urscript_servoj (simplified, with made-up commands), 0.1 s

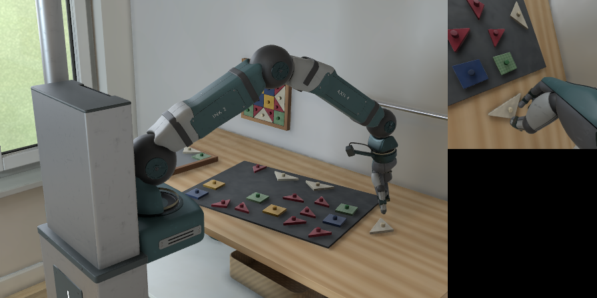R joints 20 51 73 44 -58, 638 -228 58, -31 -43 -85, 74 45 -50, 13, tips 15 27 124, 16 67 126, 6 44 74. Torso joints 572. Base. Camera -555 -965 710, 61 71 -34, 76 -65 0
servoj([0.3427, 0.8880, 1.2757, 0.7641, -1.0071])
rq_move(220)
set_thumb([0.015, 0.027, 0.124])
set_index([0.016, 0.067, 0.126])
set_middle([0.006, 0.044, 0.074])
set_torso([0.572])
set_base([0.000, 0.000, 0.0000])

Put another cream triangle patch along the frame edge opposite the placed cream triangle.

servoj([0.3623, 0.8182, 1.4157, 0.5605, -0.7102])
rq_move(221)
set_thumb([0.015, 0.026, 0.124])
set_index([0.015, 0.067, 0.126])
set_middle([0.006, 0.043, 0.074])
set_base([0.000, 0.000, 0.0003])
